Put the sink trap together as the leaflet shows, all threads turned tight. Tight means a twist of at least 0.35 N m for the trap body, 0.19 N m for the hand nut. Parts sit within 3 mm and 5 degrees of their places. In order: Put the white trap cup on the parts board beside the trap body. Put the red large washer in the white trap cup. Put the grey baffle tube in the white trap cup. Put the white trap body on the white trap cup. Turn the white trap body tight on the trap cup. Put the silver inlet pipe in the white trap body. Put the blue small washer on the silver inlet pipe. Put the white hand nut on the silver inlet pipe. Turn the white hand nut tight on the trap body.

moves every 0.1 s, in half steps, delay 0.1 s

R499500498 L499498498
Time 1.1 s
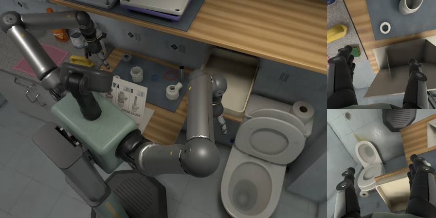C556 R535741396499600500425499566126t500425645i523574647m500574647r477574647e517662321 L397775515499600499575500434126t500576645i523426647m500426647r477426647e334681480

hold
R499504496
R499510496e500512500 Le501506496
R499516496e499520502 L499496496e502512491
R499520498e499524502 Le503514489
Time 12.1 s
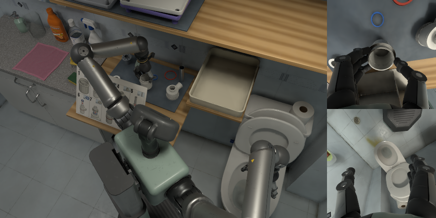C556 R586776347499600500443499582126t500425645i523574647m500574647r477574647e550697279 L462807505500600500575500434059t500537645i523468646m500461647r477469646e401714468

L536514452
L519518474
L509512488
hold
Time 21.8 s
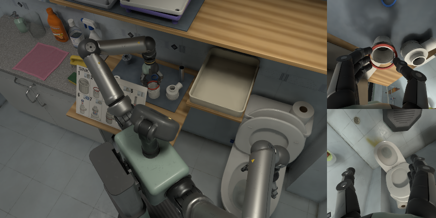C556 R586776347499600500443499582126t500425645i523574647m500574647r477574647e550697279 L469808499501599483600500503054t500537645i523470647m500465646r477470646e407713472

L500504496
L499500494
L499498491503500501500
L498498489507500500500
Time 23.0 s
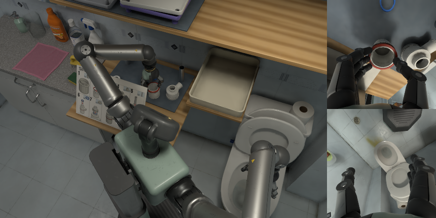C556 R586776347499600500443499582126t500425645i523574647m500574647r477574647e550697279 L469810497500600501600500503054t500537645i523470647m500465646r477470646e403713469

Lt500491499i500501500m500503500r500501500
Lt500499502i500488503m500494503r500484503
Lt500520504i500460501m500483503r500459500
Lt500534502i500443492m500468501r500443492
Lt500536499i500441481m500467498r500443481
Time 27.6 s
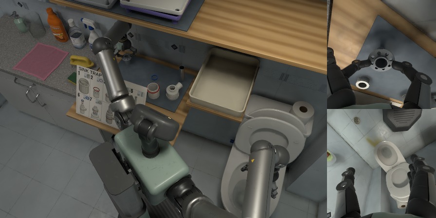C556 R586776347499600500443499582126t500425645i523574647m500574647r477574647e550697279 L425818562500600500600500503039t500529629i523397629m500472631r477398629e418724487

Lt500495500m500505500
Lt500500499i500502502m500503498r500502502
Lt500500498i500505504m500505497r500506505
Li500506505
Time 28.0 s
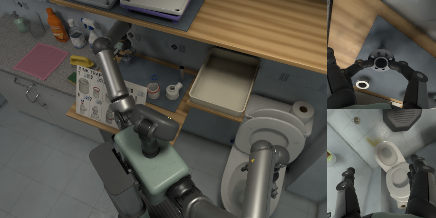C556 R586776347499600500443499582126t500425645i523574647m500574647r477574647e550697279 L425818562500600500600500503030t500525629i523399630m500477630r477399631e418724487

Lt500497499i500506505m500505499r500506505
Lt500496499i500506505r500506505
Li500506505r500506505
Lt500496499i500507505m500505499r500507505
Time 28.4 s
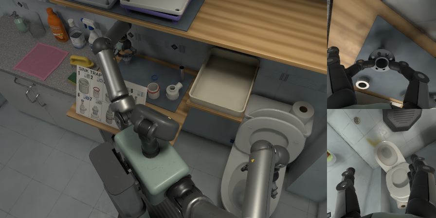C556 R586776347499600500443499582126t500425645i523574647m500574647r477574647e550697279 L425818562500600500600500503028t500524628i523406636m500478630r477406637e418724487

L498494497i500507504m500504499r500503502
L498484497
L501474497i500504502m500505498
L501470497500498500500t500496499i500506503m500506498r500502501
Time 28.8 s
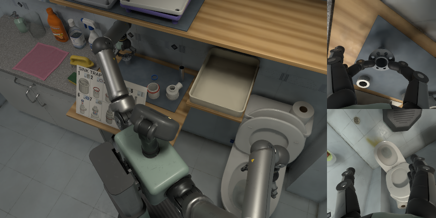C556 R586776347499600500443499582126t500425645i523574647m500574647r477574647e550697279 L425815562500600500600500503026t500523629i523413640m500479630r477410639e419723486

L501470495498494501500i500506503r500503502
L504470491497490499500i500506503r500504502
L514468477497488499500i500505503r500504502
L530468454496488500500
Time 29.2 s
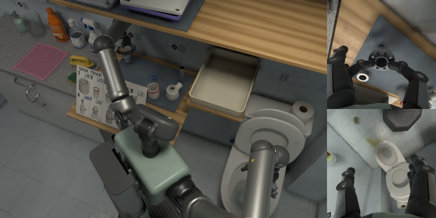C556 R586776347499600500443499582126t500425645i523574647m500574647r477574647e550697279 L427809560501600498600500510026t500523629i523419644m500479631r477414641e420720484

L544470434495488499500t500496498r500505502
L553472421495488499500e463478462
L556476415495488499500i500501500r500505502
L557476414495488499500r500504502
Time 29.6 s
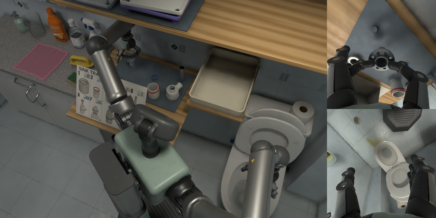C556 R586776347499600500443499582126t500425645i523574647m500574647r477574647e549698279 L438804544501600495598500518026t500523629i523422645m500479631r477419643e412715477

L558476415495488499500e479472461
L558476415495488499500e484472463
L559476413495488499500e481484469
L559476413495488499500e478494476
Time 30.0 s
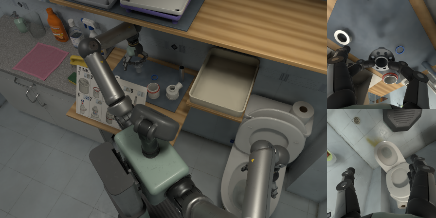C556 R586776347499600500443499582126t500425645i523574647m500574647r477574647e550697279 L450799526502600492596500527026t500523629i523422645m500479631r477422645e407710469

L557478416493488497500e481498481
L557478416493488497500
L556480419495490499500
L552484424496490498500
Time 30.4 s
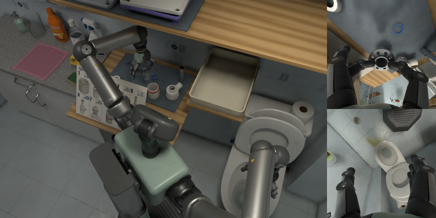C556 R586776347499600500443499582126t500425645i523574647m500574647r477574647e549698279 L463794508504599490593500536026t500523629i523422645m500479631r477422645e404709465

L541494437496492498500
L525508461
L512514481
L505508492499500498500
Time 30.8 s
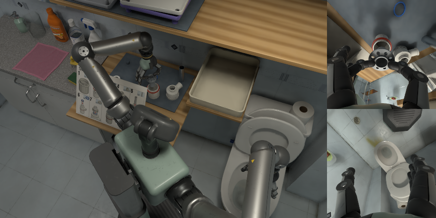C556 R586776347499600500443499582126t500425645i523574647m500574647r477574647e549698279 L469795499505599488592500539026t500523629i523422645m500479631r477422645e402711466

hold
hold
L499498498
hold
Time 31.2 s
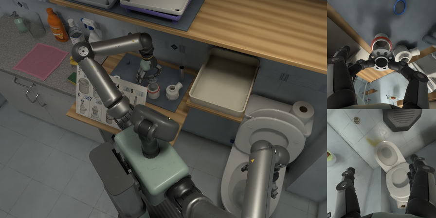C556 R586776347499600500443499582126t500425645i523574647m500574647r477574647e549698279 L469796498505599488592500539026t500523629i523422645m500479631r477422645e402712466

hold
L500520493
L500542488501500502500
L499548491
L498544497
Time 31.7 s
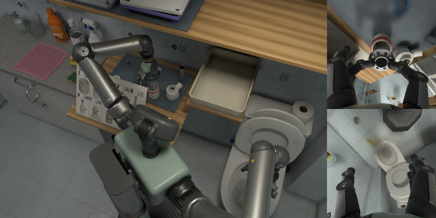C556 R586776347499600500443499582126t500425645i523574647m500574647r477574647e549698279 L469802497505599489592500539026t500523629i523422645m500479631r477422645e401715469

L499534498
L499524498
L499516498
L499510498
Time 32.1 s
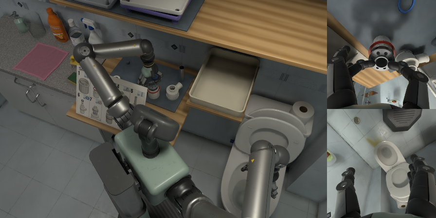C556 R586776347499600500443499582126t500425645i523574647m500574647r477574647e549698279 L469809497505599488592500539026t500523629i523422645m500479631r477422645e401718472

L499506498
L499504498
L497502499
L498500501
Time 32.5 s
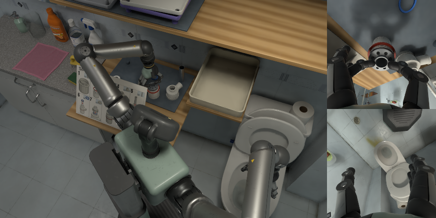C556 R586776347499600500443499582126t500425645i523574647m500574647r477574647e549698279 L469810497505599489592500539026t500523629i523422645m500479631r477422645e401719472

L497498502503498501500
L497498502505498501500
L499500498509500504500
L501500497512500504500
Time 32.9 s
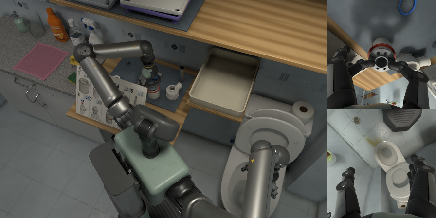C556 R586776347499600500443499582126t500425645i523574647m500574647r477574647e549698279 L469811498504600491592500540026t500523629i523422645m500479631r477422645e401718472

L501502495513500506500
L501502495513500506500
L500502496
L498502497503500501500
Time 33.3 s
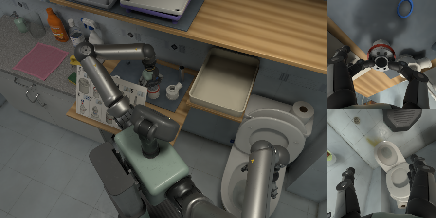C556 R586776347499600500443499582126t500425645i523574647m500574647r477574647e549698279 L469811498500600500592500540026t500523629i523422645m500479631r477422645e402717472

hold
L499500498
hold
hold
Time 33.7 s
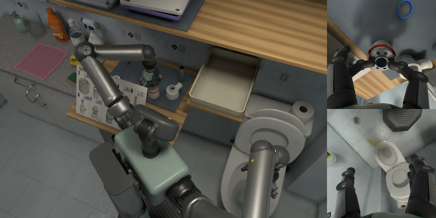C556 R586776347499600500443499582126t500425645i523574647m500574647r477574647e549698279 L469812498500600501592500540026t500523629i523422645m500479630r477422645e402717472

Lt500497500m500504500r500501500
Lt500506509i500501500m500492510
Lt500529518i500503501m500470518r500503501
Lt500545516m500457516r500503501
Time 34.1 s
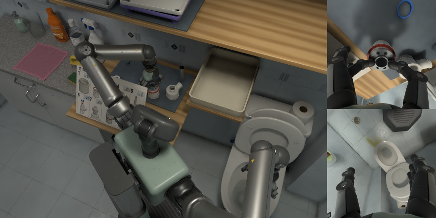C556 R586776347499600500443499582126t500425645i523574647m500574647r477574647e549698279 L469811498500600501592500540034t500527636i523423645m500476637r477423645e402717472

Lt500545510i500503501m500455510
Li500502501r500502501
Lt500518498m500480499
Lt500509498m500494500
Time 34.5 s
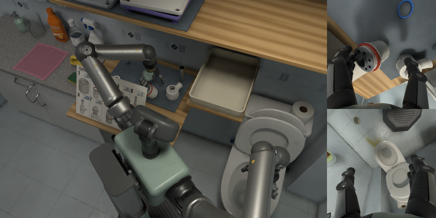C556 R586777347499600500443499582126t500425645i523574647m500574647r477574647e550698279 L469812498499600500592501540125t500571647i523426646m500428646r477426646e403717472

Lm500494499
Lt500502499
Lm500498499
Lm500502501
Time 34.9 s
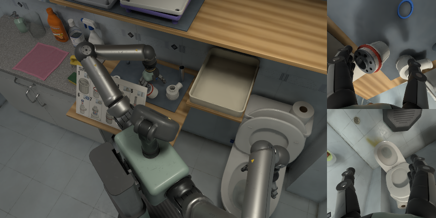C556 R586776347499600500443499582126t500425645i523574647m500574647r477574647e549698279 L469812498500600501592500540126t500575645i523426646m500422646r477426647e402717472

Lm500503501
Rt500501500i500499500m500499500r500499500 Lt500499500i500502500m500504501r500502500
R497498490503502501500t500505500i500495500m500495500r500495500 L499490498t500496500i500505500m500507500r500505500
R495496484504506502500t500508500i500492500m500492500r500492500 L501482497500496500500t500492500i500508500m500509500r500508500
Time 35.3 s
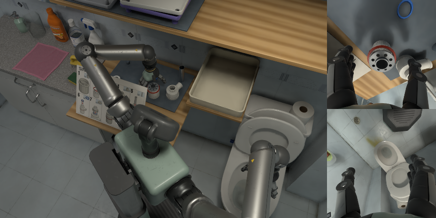C556 R586776346499600501444499583126t500426645i523572647m500572647r477572647e549698278 L469811498500600501592500540126t500574645i523428647m500428647r477428647e402717472

R494496471508512505500t500510500i500490500m500490500r500490500 L505478497500482500500t500490500i500510500m500510500r500510500
R494496459511516507500t500510500i500490500m500490500r500490500 L511478495500464500500t500490500i500511500m500510500r500510500
R492498449516522511500t500508500i500489500m500489500r500489500e479536435 L523480495500448500500t500492500i500511500m500511500r500511500
R488500442519526516500t500507499i500496499m500496499r500496499e460534435 L530482496500436500500t500493500i500511500m500511500r500511500e527484507
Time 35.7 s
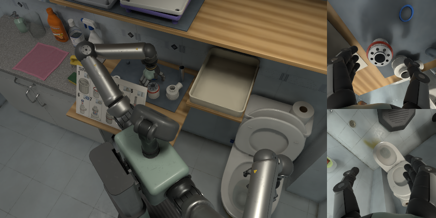C556 R584776339494599510454489588104t500437646i523559647m500559647r477559647e547704267 L472807497499600501580500561105t500563646i523441647m500440647r477441647e404715472

R486502438522530521500t500506499i500496499m500496499r500496499e451540431 L539486495499432498500t500494499i500511500m500511500r500511500e535480507
R482506440527534526500t500502500i500499500m500499500r500499500e449548432 L545488494501432497500t500494499i500512500m500511500r500511500
R479514447529536532500t500509502i500492501m500492501r500492501e463566431 L550490493502430499500t500493499i500512500m500512500r500511500
R477522458530534538500t500498500i500498500m500498500r500498500e468568440 L552492494500430500500t500492500i500512500m500512500r500511500
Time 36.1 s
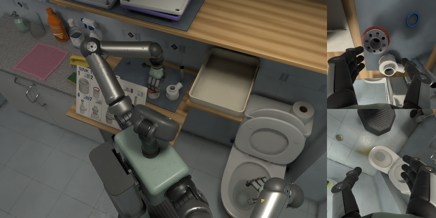C556 R581777327481593532481464591096t500442646i523555647m500555647r477555647e536716251 L481805496499600501539499592085t500556645i523455647m500453647r477454647e413712474

R477530474532532541500t500501499e478574445 L552494494499432498500t500491500i500510500m500511500r500511500
R473536491530530542500t500504500i500498500m500498500r500498500 L549498496501432497500t500490500i500505500m500505500r500505500
R467544511528526546500t500517500i500491501m500491501r500491501 L542502496501430497500t500490500i500503500m500504500r500505500
R466548528526522547500t500501499i500501500m500501500r500501500 L535504495500432500500t500490500i500502500
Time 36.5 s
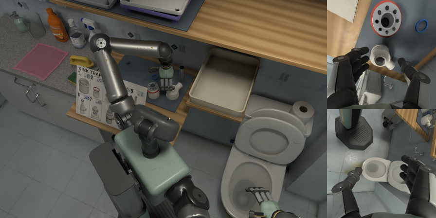C556 R575784326464573558516444581086t500447646i523551647m500551647r477551647e534735240 L492804495499600501489499599067t500547645i523463647m500462647r477462647e422710478

R464552548525518548500 L527508498500434500500t500501500i500501500m500501500r500501500
R462554561522516548500t500493499 L518512499499438498500t500498500i500503500m500504500r500503500
R457556575517514548500 L507514500501456497500t500498500i500501500m500501500r500501500
R452556587516512546500t500498500 L500514500502476499500t500495500
